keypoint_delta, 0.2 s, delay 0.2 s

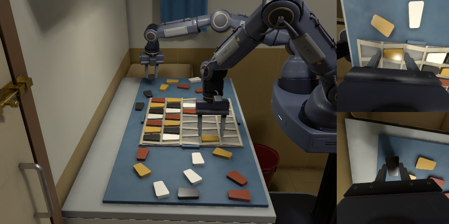R -94 589 1468, -7 98 16, 98 4 19, 35. L 140 596 938, -1 98 -17, -100 -1 4, 65. Base. Camera 650, -1 48 88, 100 2 0

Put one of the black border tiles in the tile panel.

R554479415542501534514500472 L511486389541503481491503554 B500500500
